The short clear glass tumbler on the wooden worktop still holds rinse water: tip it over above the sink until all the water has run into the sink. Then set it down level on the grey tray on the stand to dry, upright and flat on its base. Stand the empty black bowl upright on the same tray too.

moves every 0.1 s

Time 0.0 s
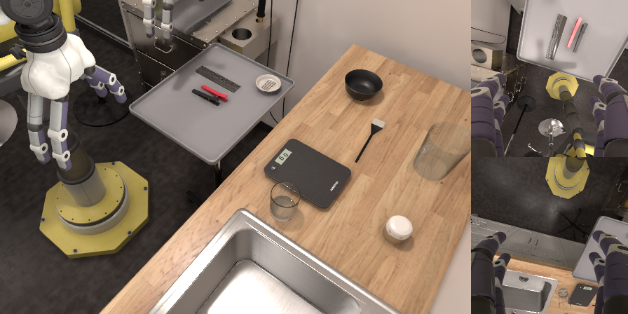C553 R409672405500600500537500593202t529383735i529616735m471616735r471384735e301588356 L455667518500600500463500407201t529617735i529383734m471383734r471617734e465595635

Rt500501500i500499500m500499500r500501500
R502501500500498499500t500512500i500488500m500488500r500512500
R506503499499495499500
R513506497498487497500t500510500i500489500m500489500r500511500
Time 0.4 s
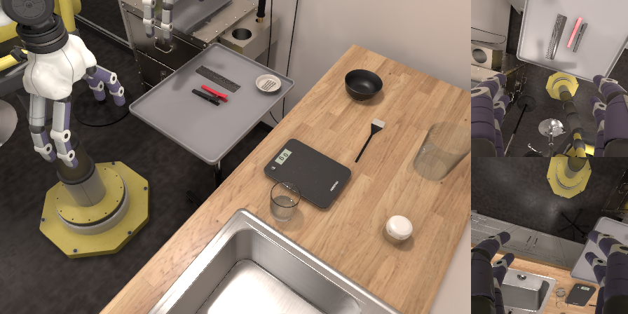C553 R411673404501600499531500595185t529395735i529605735m471605735r471395735e302588356 L455667518500600500463500407201t529617735i529383734m471383734r471617734e465595635

R523511495496478495500t500506499i500490499m500490499r500510499
R529515493495471493500t500505500i500489500m500489500r500511500
R533517492495467491500t500506500i500489500m500489500r500511500
R535517491495466490500t500507500i500489500m500489500r500511500
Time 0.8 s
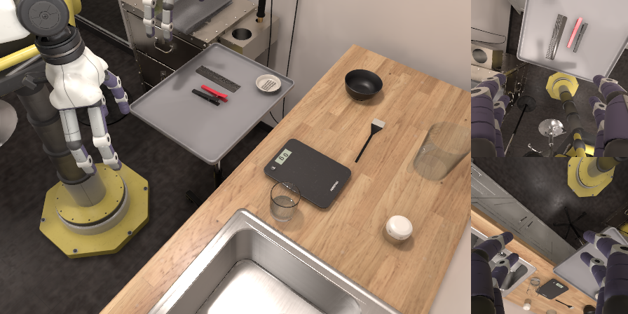C553 R424680401512599496486506599165t529402735i529592735m471592735r471408735e307596354 L455667518500600500463500407201t529617735i529383734m471383734r471617734e465594635

R535517491494466489500t500508500i500489500m500489500r500511500
R536517491494465489500t500508500i500489500m500489500r500511500
R535517491494467489500t500509500i500489500m500489500r500511500e502524487
R536516490492467489500t500509500i500488500m500488500r500512500
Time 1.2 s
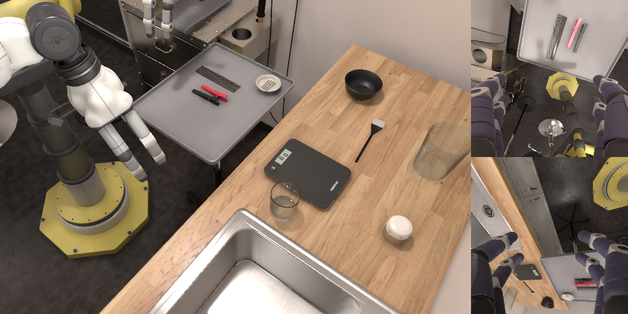C553 R440687397527596498439519577140t529413735i529579735m471579735r471421735e311607349 L455667518500600500463500407201t529617735i529383734m471383734r471617734e465595635

R536515490490467489500t500509500i500488500m500489500r500512500
R536513491487468489500t500509500i500488500m500488500r500512500
R535513492485470489500t500510500i500495500m500495500r500505500
R536512492483469489500t500510500i500495500m500495500r500505500
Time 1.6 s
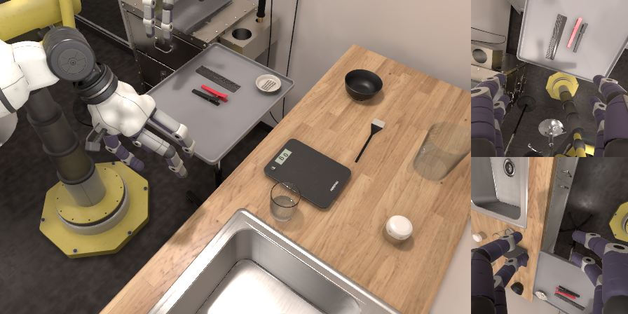C553 R456692394541591497415539534117t529425735i529567735m471567735r471433735e315616347 L455667518500600500463500407201t529617735i529383734m471383734r471617734e465594635

R536512491483469489500t500510500
R536513490483469488500t500501500i500499500m500499500r500501500e502517494
R536513490484469488500t500505500i500488499m500488499r500512499
R535511491483471489500t500504500i500499500m500499500r500501500
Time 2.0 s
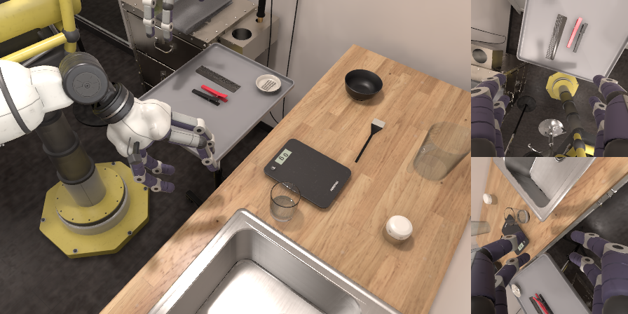C553 R473697390554584498417553481103t529432735i529561734m471561734r471439734e318624345 L455667518500600500463500407201t529617735i529383734m471383734r471617734e465594635

R536511490481471489500t500509499i500490499m500490499r500510499
R537510491479472489500t500502500i500505500m500505500r500495500
R535508491477475489500
R535507491475476488500e509507504
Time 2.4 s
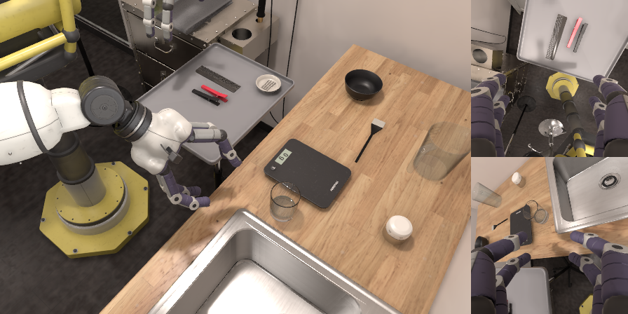C553 R489701386566575497443548433102t529436735i529563734m471563734r471437734e323632346 L455667518500600500463500407201t529617735i529383734m471383734r471617734e465594635

R535508492475476489500e509506505
R536508491475477489500
R535508490475477489500
R534507491475477489500
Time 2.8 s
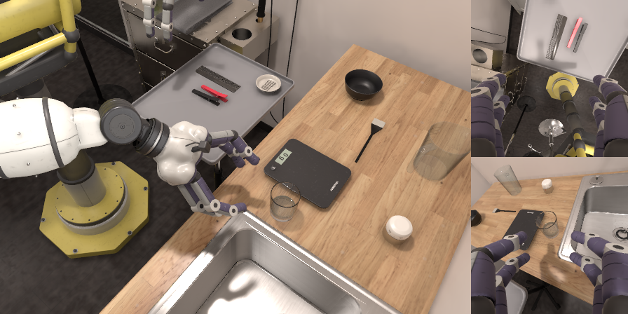C553 R505704382577564498479522405103t529435735i529564734m471564734r471436734e328635349 L455667518500600500463500407201t529617735i529383734m471383734r471617734e465594635

R532506491477479489500
R524505493483484492500
R515502495490491494500
R507499496495496496500
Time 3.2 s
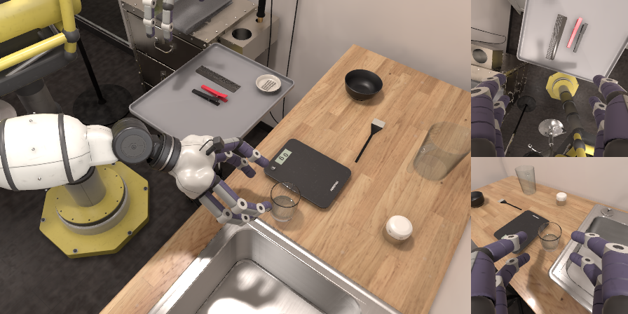C553 R514705380582557501501501400103t529435735i529564734m471564734r471436734e332640351 L455667518500600500463500407201t529617735i529383734m471383734r471617734e465594635

R502500498498499498500
hold
R500501500
hold
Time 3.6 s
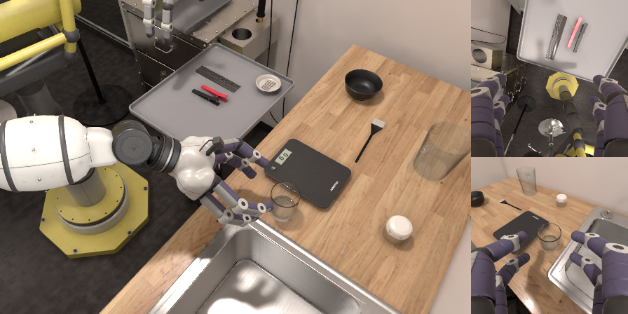C553 R515705380583556501501500400103t529435735i529564734m471564734r471436734e332640351 L455667518500600500463500407201t529617735i529383734m471383734r471617734e465595635

R502502499
R504505499
R510513500
R517521500t500501500i500499500m500499500r500501500
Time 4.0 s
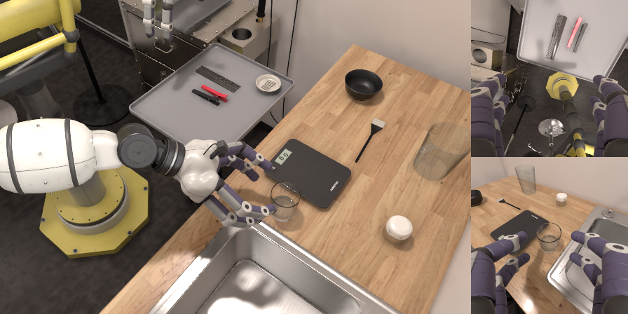C553 R518709380583556501502500400103t529435735i529564734m471564734r471436734e334642352 L455667518500600500463500407201t529617735i529383734m471383734r471617734e465594635

R522526500t500505500i500495500m500495500r500505500
R524527499
R523524500t500505500i500495500m500495500r500505500
R520519500i500496500m500496500r500504500
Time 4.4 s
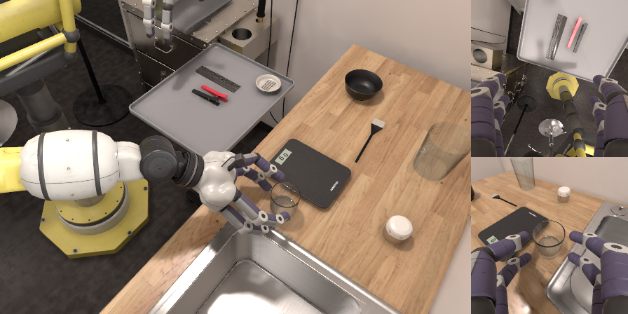C553 R527720379583556502502500400093t529441735i529559734m471560734r471441734e342652359 L455667518500600500463500407201t529617735i529383734m471383734r471617734e465594635

R514511500t500509499i500488499m500487499r500512499e512508512
R508506500t500504500i500494500m500494500r500505500e508502508
R504502499t500509499i500488499m500488499r500512499
R503502500t500504501i500496501m500496501r500504501
